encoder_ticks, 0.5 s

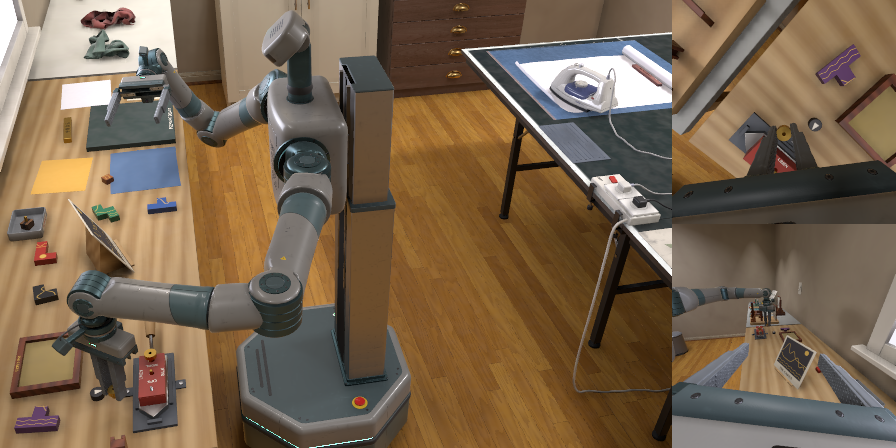R joints 32 42 8 126 -69 79 -12, 489 -197 1082, 23 95 -23, 96 -26 -11, 128. L joints 91 77 -88 95 -90 92 71, 531 584 866, 1 0 -100, 81 -58 0, 24. Torso joints 594. Base. Camera 281 1664 2016, -15 -80 -58, -98 18 1
2414,2522,2136,3485,1262,2945,1907,128,3082,2930,1043,3126,1023,3094,2861,24,594,0,0,2048

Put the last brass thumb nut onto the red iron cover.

2409,2521,2137,3485,1261,2945,1904,128,3099,3001,1069,3223,1040,3144,3673,15,596,0,0,2048
